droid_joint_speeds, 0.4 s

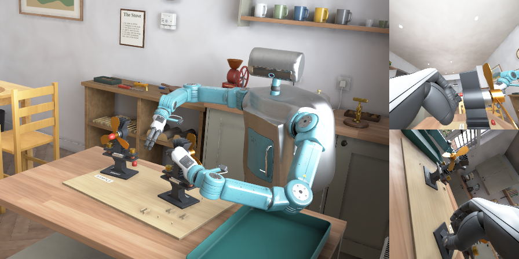R joints 95 62 -84 112 77 -35 -14, 580 -185 116, 41 7 -91, 42 87 26, 40, tips 15 19 124, 21 74 125, 4 75 126. L joints 55 39 -32 81 142 -51 -49, 598 136 187, 0 -93 -37, -57 31 -76, 0, tips 21 -43 80, 18 -44 123, 6 -43 74. Torso joints 199. Base. Camera 1107 1401 707, -40 -87 -29, -92 40 7

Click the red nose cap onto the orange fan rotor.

[0.04, -0.34, 0.06, -1.00, 0.93, -0.65, -0.81, 0.58, 0.000, 0.000, 0.000, 0.000, 0.000, 0.000, 0.000, 0.000, 0.000, 0.00, 0.00, 0.00, 0.00, 0.00, 0.00, 0.00, 1.00, 0.000, 0.000, 0.000, 0.000, 0.000, 0.000, 0.000, 0.000, 0.000, 0.000, 0.000, 0.000, 0.000]
